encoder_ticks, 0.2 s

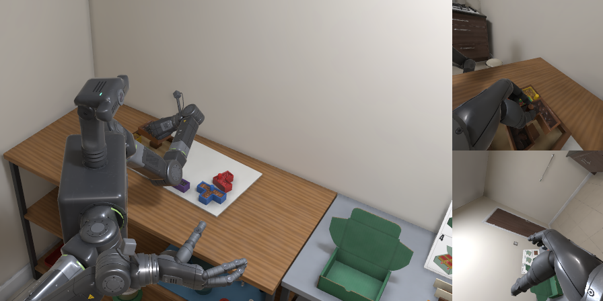R joints 97 130 -51 131 106 -36 115, 268 -432 636, 78 60 16, 62 -76 -20, 96, tips 15 -12 123, 21 106 124, 4 106 125, -13 107 122, -28 104 102. L joints 36 16 61 76 -84 -103 144, 162 687 138, -33 68 -66, 88 48 5, 3, tips 16 -34 124, 16 -60 126, 7 -45 63, -10 -43 56, -22 -42 50. Torso joints 379. Base. Camera 106 -1195 1474, 16 78 -61, 99 -14 7
3155,3528,1468,3536,3260,1640,3358,96,15,-12,123,21,106,124,4,106,125,-13,107,122,-28,104,102,2461,2226,2748,2918,1096,875,3685,3,16,-34,124,16,-60,126,7,-45,63,-10,-43,56,-22,-42,50,379,0,0,2048

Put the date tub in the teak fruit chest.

3155,3528,1468,3535,3260,1640,3357,96,15,-12,123,21,106,124,4,106,125,-13,107,122,-28,104,102,2492,2230,2799,2873,1056,896,3730,1,19,-46,121,18,-48,122,7,-45,63,-10,-43,55,-22,-42,50,378,0,0,2048
